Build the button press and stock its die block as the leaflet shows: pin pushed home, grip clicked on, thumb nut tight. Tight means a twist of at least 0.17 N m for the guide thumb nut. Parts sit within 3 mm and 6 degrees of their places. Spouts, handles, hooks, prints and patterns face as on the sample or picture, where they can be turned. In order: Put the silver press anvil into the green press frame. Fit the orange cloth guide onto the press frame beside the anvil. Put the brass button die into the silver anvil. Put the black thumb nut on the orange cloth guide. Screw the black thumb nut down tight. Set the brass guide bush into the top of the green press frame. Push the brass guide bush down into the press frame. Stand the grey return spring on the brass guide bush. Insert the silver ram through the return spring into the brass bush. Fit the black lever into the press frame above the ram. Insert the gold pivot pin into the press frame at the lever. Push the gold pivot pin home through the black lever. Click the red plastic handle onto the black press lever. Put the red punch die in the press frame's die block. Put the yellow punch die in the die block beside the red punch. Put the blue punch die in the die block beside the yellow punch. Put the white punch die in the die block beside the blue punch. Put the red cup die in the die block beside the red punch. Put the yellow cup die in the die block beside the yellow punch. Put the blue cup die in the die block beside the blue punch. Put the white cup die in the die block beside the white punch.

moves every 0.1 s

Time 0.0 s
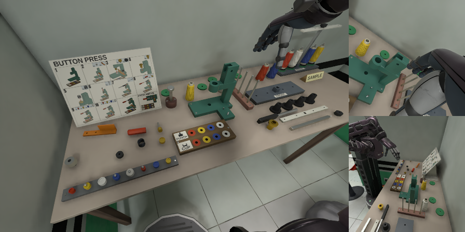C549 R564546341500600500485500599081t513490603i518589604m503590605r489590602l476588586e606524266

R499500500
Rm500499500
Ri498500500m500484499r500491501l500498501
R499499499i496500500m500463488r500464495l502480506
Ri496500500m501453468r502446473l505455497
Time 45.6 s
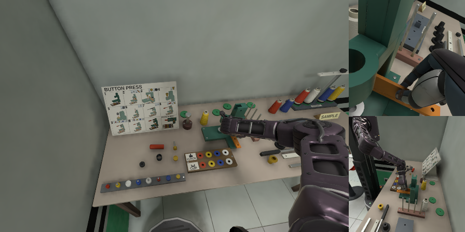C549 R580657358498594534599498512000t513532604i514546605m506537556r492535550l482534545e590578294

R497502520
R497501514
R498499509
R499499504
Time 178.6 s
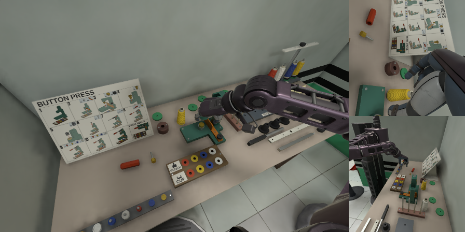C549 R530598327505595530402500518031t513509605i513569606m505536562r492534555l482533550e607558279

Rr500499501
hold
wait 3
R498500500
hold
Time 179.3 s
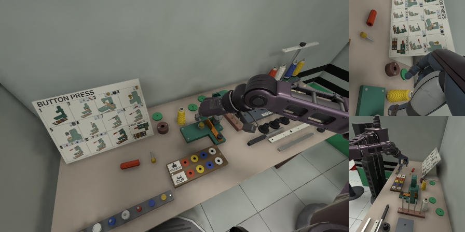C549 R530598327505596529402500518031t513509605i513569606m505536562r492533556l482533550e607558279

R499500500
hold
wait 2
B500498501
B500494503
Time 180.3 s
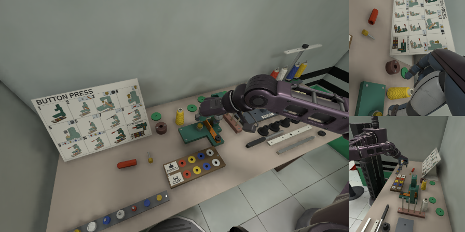C548 R530598327505595529402500518031t513509605i513569606m505536562r492533556l482533550e608558279

B501463521
B501457524
B501452527
B501448529
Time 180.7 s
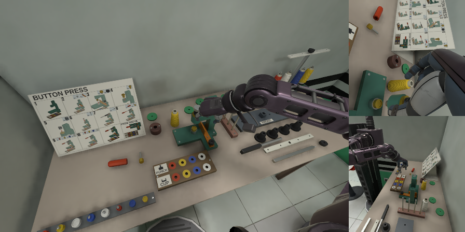C548 R530598327505595529402500518031t513509605i513569606m505536562r492533556l482533550e608558279

B501445531
B502442533
B502439535
B502438535
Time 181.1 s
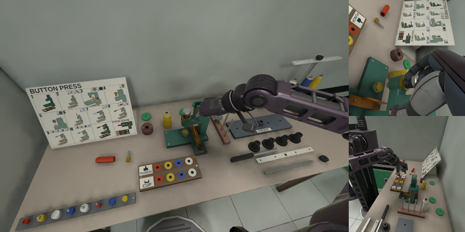C548 R530598327505595529402500518031t513509605i513569606m505536562r492533556l482533550e608558279

B502437535
B502436536
B502436536
B502438536
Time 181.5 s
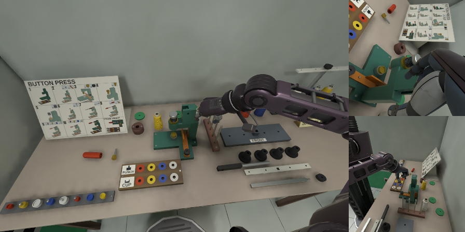C548 R530598327505596529402500518031t513509605i513569606m505536562r492533556l482533550e607558279

B503440534
R497500500 B502442533
B502444531
B501450529
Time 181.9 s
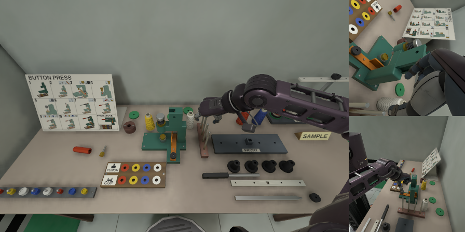C549 R529598327505596529402500518031t513509605i513569606m505536562r492533556l482533550e606558279

B501453527
B501458524
B501463520
B501470517
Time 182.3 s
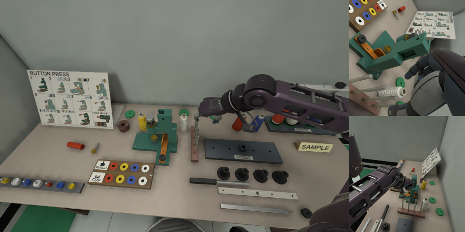C549 R529598327505596529402500518031t513509605i513569606m505536562r492533556l482533550e606558279

B500476514
B500482510
B500488506
B500495503
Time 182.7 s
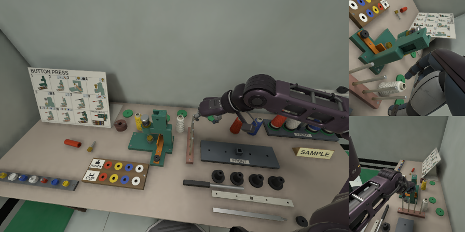C549 R529598327505596529402500518031t513509605i513569606m505536562r492533556l482533550e606558279

hold
hold
hold
hold
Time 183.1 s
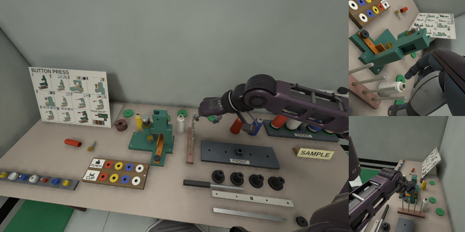C549 R530598327505595529402500518031t513509605i513569606m505536562r492533556l482533550e607558279

R500499494
R499497486
R499496477500498500500
R500497472500496500500
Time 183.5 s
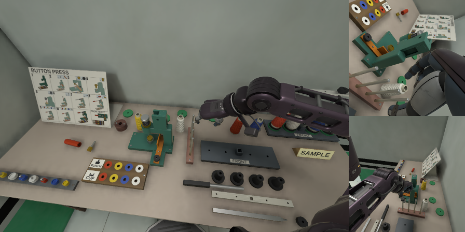C549 R530597322505595529402500517031t513509605i513569606m505536562r492533556l482533550e609558276

R499501471499493500500
R497504474498490499500
R495509480498486499500
R493513487498483499500
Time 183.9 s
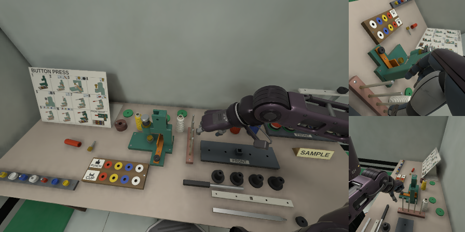C548 R529598312502596528400501504031t513509605i513569606m505536562r492533556l482533550e611558273

R493516491497482500500
R492516493497481500500
R493516493497481499500
R492516493497481499500
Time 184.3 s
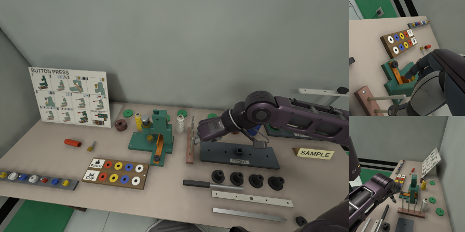C549 R526605309495597524402501478031t513509605i513569606m505536562r492533556l482533550e609560276

R492516493497481499500
R493516493498481499500
R494515493498482499500
R495515492498482499500e491506512
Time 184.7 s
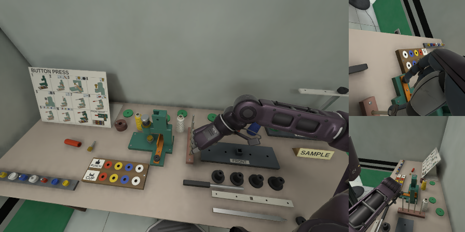C549 R524612306491598519412501453031t513509605i513569606m505536562r492533556l482533550e605564281

R497514491498481499500e492504511
R500513491498481499500
R504511490498481498500
R507510488499481498500
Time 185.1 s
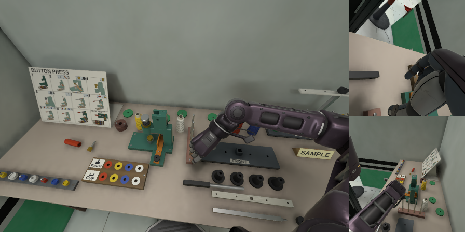C549 R524617302488598513427500431031t513509605i513569606m505536562r492533556l482533550e602566285

R509509487499481498500
R509509487499481498500
R509509487499481497500
R509509488499482497500e495498506
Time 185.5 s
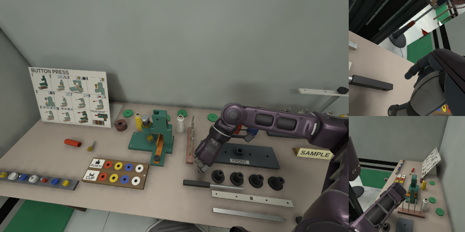C549 R528621297488599509448501415031t513509605i513569606m505536562r492533556l482533550e601567286

R509509488499482497500e495494507
R509508488499482498500e495493507
R508509487498482498500e494494508
R508510488498482497500e493496509
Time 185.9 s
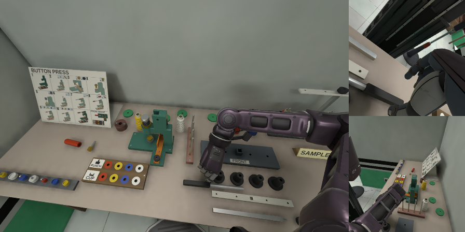C549 R532625292489599504472501404031t513509605i513569606m505536562r492533556l482533550e599565289

R507514490499485497500e492497509
R505518492500488498500e493498508
R502521494500492499500e491499509
R500521497500495500500e492500508
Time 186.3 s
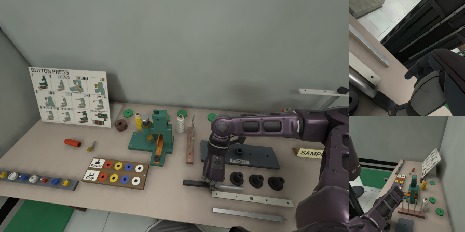C549 R534632289491600501489500401031t513509605i513569606m505536562r492533556l482533550e595564293

R499517499e494500506
R499512499e496499504
R499506499
hold
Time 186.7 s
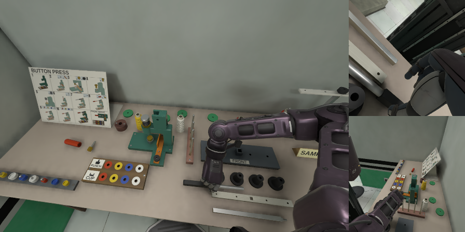C549 R534637288491600501491500400031t513509605i513569606m505536562r492533556l482533550e593564295

hold
hold
R499503500t500505500i500496500
R498508500
R498513499t500505500i500495500
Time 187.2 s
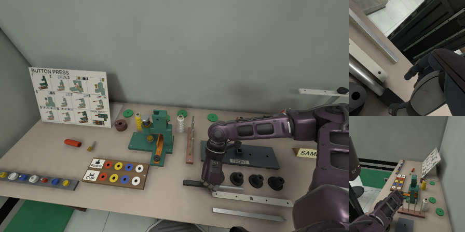C549 R534639289491600501491500400027t513512605i513566606m505536562r492533556l482533550e593565295

R498517499t500504500i500495500
R498519500t500504500i500495500
R497518500t500502499i500496499
R498514500t500510498i501489497m500500499r500501498l500500499
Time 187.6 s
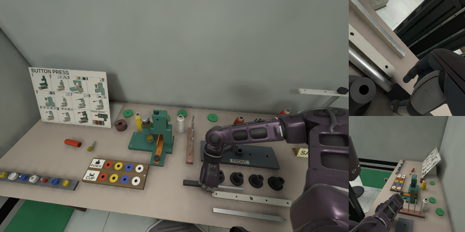C549 R534646289491600501491500400020t513517604i513561606m505536562r492533556l482533550e591569296

R498509499t499501500i499500500m500501500r500501500l500499500
R499504499
Ri499505501m500500501r500500501
hold
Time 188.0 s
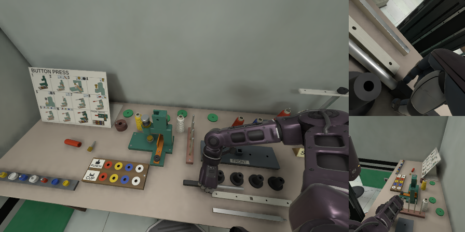C549 R533649289491600501491500400018t512518604i512560605m505537563r492534556l482532550e590571297

hold
Rt500506500i500495500
hold
Ri500495500
Rt500504500i500495500
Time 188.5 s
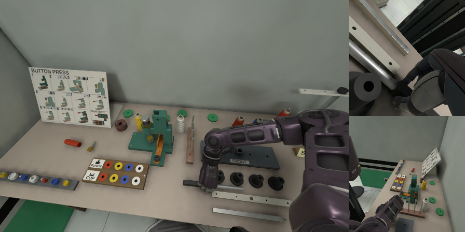C549 R533649289491600501491500400011t512523604i513556605m505536563r492534556l482532550e590571297

Rt500504500i500495500
Rt500504500i500495500
Rt500504500i501495500
Rt501504499i501495499
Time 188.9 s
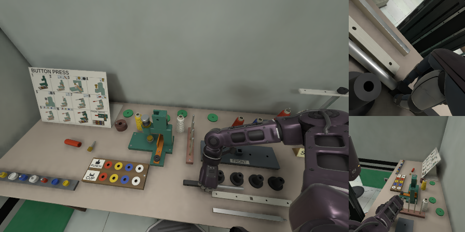C549 R533649289491600501491500400006t512526605i513552606m505536563r492534556l482532550e590571297

Rt501513496i502487495m500500498r500500498l501501498
Rt502521492i503480491m500500497
R499499499t502523490i504478490r500500497
R499496499t502524490i503478490m500500497l500500498
R499490500t502523490m500500497r500500498
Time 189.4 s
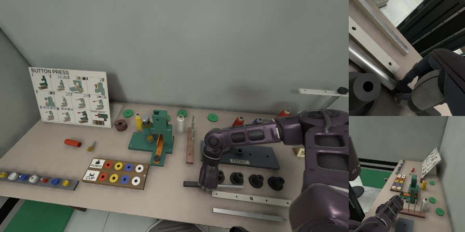C549 R533648288491600501491500400003t513528604i515550605m505536560r492534553l482533548e590570296

R498481500500501500500i503477489r500500498l500500498
R498470500500502500500t504523491m500500497r500500498l501500498
R497458501500503499500e509479496
R495452502500505499500m500500497r500500498l500501498e509474496
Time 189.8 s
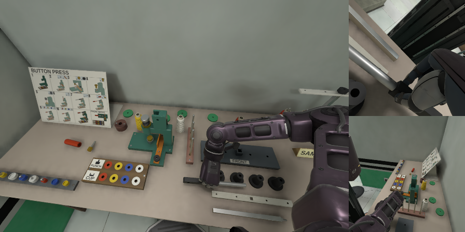C549 R533638289491600501488500401003t513528604i513550605m505537556r492534551l483533545e593565295

R492450503500508500500e508475495
R490455504499510500500
R490464504499510500500t503523490m500501498r500501498l500501499
R490475505500509500500
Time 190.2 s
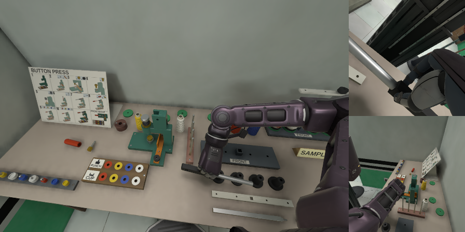C549 R530620291492600502476500403003t513528604i513550605m506537554r492534549l482534544e595557294

R491484504500508500500
R493492502500505500500
Rr499501499l500500499
hold
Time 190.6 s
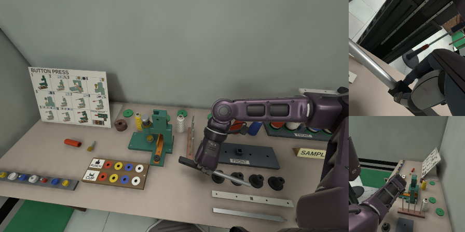C549 R527616292492600503469500405004t514528604i513550605m506538553r492535548l482535543e595555294

hold
hold
hold
hold
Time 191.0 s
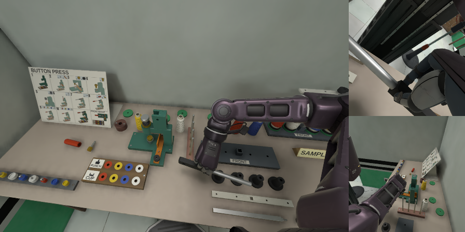C549 R527616292492600503469500405004t514528604i513550605m506538553r491536547l482535542e595555294

hold
hold
B500502499
B500509496
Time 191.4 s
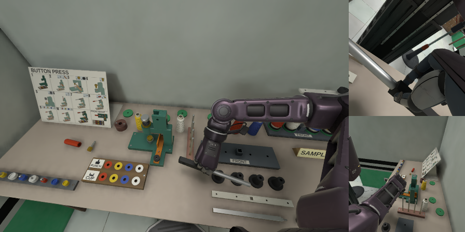C549 R527616292491600503469500405004t514528604i513550605m506538553r491536547l482535542e595555294

B500520492
B499531488
R496498498 B499540485
R498499498 B499549482
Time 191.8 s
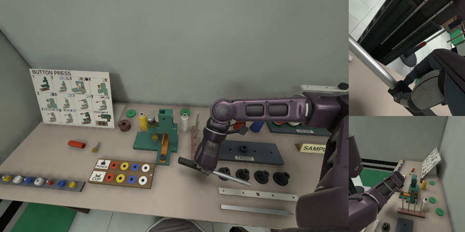C549 R526616292491600503469500405004t514528604i513550605m506538553r491536547l482535542e594555294

B500555479
Rt501523490 B500561476
B500566474
B500568473
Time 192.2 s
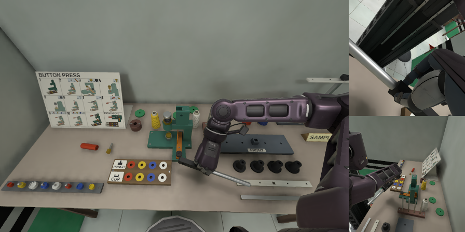C549 R527616292491600503469500405004t513528604i513550605m506538553r491536547l482535542e594555294

B500568473
B500568474
B500566475
B500561476
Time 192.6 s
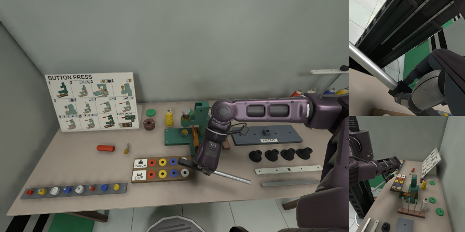C549 R527616292491600503469500405004t512528604i513550605m506538553r491536547l482535542e595555294

B500555478
B500548481
B499539484
B499530488
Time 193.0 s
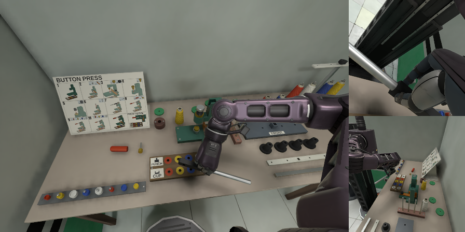C549 R528616292492600503469500405004t512528604i513550605m506538553r491536547l482535542e596556294

B500520492
B500510497
hold
hold
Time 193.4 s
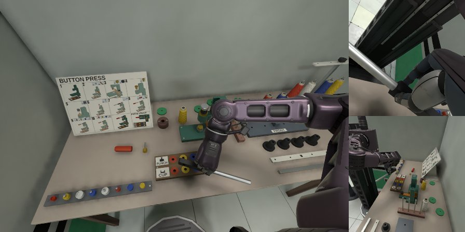C549 R528616292492600503469500405004t512528604i513550605m506538553r491536547l482535542e596555294

R500498499
hold
hold
Rt504523490
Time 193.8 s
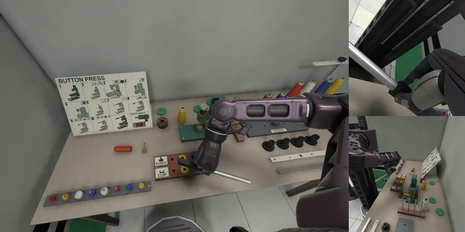C549 R527616292492600503469500405004t512528604i513550605m506538553r491536547l482535542e595555294

hold
hold
R499497500500502500500
R498496502500505500500
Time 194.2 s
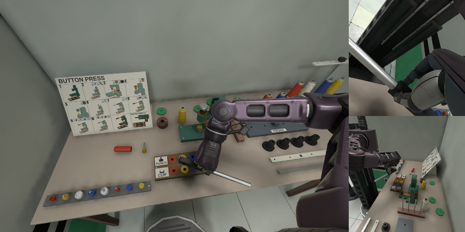C549 R527616292492600503468500405004t513528604i513550605m506538553r491536547l482535542e595555294

R497495505500509500500
R497494507500513500500
R497493509500517500500
R497492510500519500500
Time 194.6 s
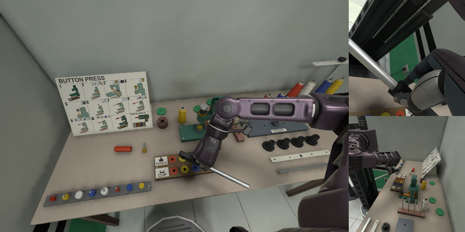C549 R526615295492600504453500412004t513528604i513550605m506538553r491536547l482535542e597555292

R496492510501520500500
R496491511501520500500
R496491510500520500500
R496491511500520500500
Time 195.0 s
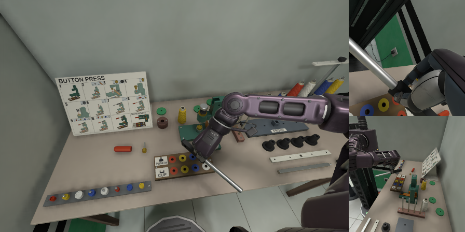C549 R525612300493600506430500429004t513528604i513550605m506538553r491536547l482535542e600554288

R496491511500520500500e506494492
R496491511500520500500e505493493
R495491512500520500500
R495490515501520500500
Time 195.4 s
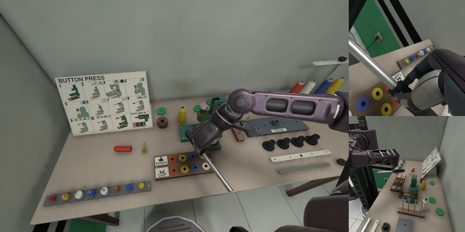C549 R524609305495600507413500451004t513528604i513550605m506538553r491536547l482535542e602552286

R494489519501520500500
R493487522500520500500
R492486525500520500500
R491486527500520500500
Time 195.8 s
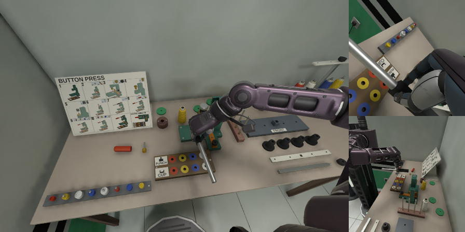C549 R522604314498600508403500477004t513528604i513550605m506538553r491536547l482535542e601550286

R491486528500520500500
R491485528501521500500t501523490e491487508
R492485528501520500500
R492485527501520500500
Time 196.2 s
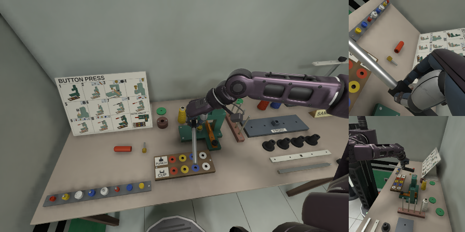C549 R518599326500600509400500506004t513528604i513550605m506538553r491536547l482535542e598546290

R492487524500520500500
R493488522501521500500
R494490517501520500500
R495492513500520500500
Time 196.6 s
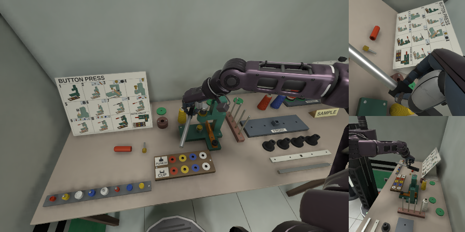C549 R516595335503600508406500534004t512528604i513550605m506538553r491536547l482535542e594542293

R496493510500520500500
R497494509500520500500
R497494508501521500500e494490503
R497494507501521500500
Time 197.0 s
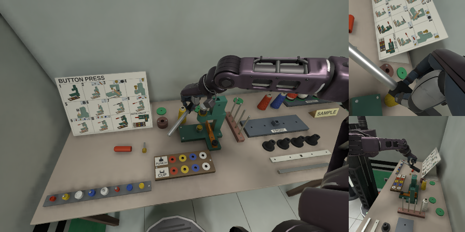C549 R515594340505600507419500559004t512528604i513550605m506538553r491536547l482535542e591539294

R496494507500520500500
R496495507500520500500t504523490
R497495508500520500500
R497495508500520500500
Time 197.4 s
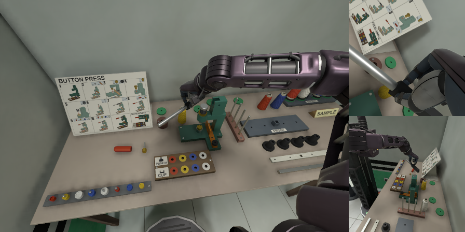C549 R514592343507600505439500579004t512528604i513550605m506538553r491536547l482535542e587537297

R497494508500520500500
R496494507501520500500
R497495507501520500500e484492508
R497496507500520500500e484492508
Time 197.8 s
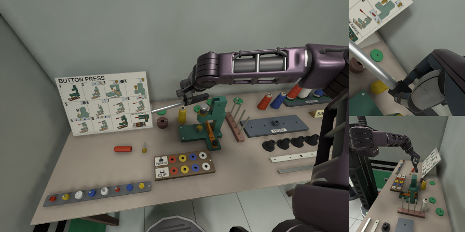C549 R513591347508600504463499593004t513528604i513550605m506538553r491536547l482535542e582535301

R499499507500517499500e486495507
R501503505500514499500e490500506
R505506504500510500500e496503503
R506508502500506500500e501504501
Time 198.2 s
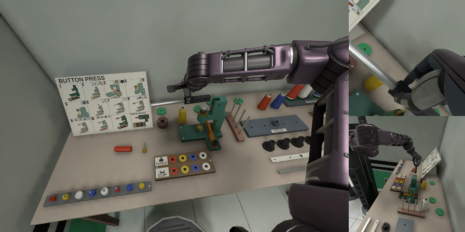C549 R514593349509600501483500599004t513528604i513550605m506538553r491536547l482535542e578534303

R505508500501503500500e503505500
R503506499e502504500
R501502499
R500499499
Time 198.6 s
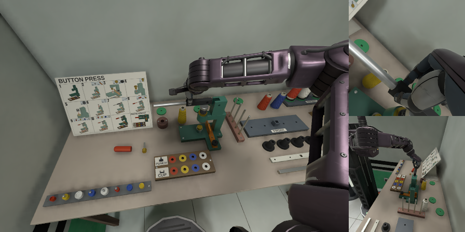C549 R516596350509600502486499599004t513528604i513550605m506538553r491536547l482535542e578536303

hold
hold
hold
hold
